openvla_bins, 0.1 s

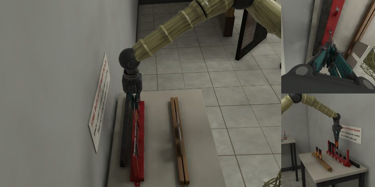R -26 44 1184, 8 78 62, 100 -5 -6, 3. Base. Camera 1009, -7 -77 -63

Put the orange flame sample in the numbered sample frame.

129 133 132 128 128 128 0 128 128 128
